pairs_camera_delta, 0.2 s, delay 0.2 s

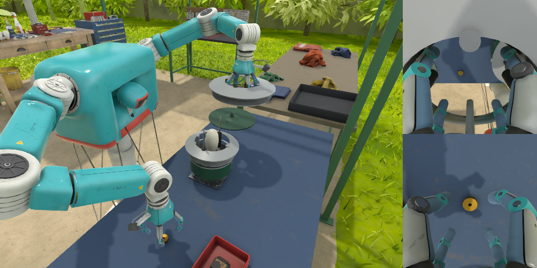R -119 293 690, 0 85 53, -9 -53 84, 71, tips 0 -43 123, 42 0 123, 0 42 123, -42 0 123. L 163 -179 925, -1 84 54, 25 53 -81, 112, tips 0 63 125, 62 0 126, 0 -62 126, -62 0 126. Base. Camera 679, 1 -84 -54

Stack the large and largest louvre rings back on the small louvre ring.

R: position x=+0 y=+0 z=+0 grip=+1 thumb thumb_x=+0 thumb_y=-1 thumb_z=+0 index index_x=+0 index_y=+0 index_z=+0 middle middle_x=+0 middle_y=+0 middle_z=+0 ring ring_x=+0 ring_y=+0 ring_z=+0 | L: position x=-63 y=+37 z=-66 grip=+15 thumb thumb_x=+0 thumb_y=+23 thumb_z=-10 index index_x=+19 index_y=+0 index_z=-7 middle middle_x=+0 middle_y=-19 middle_z=-7 ring ring_x=-15 ring_y=+0 ring_z=-5
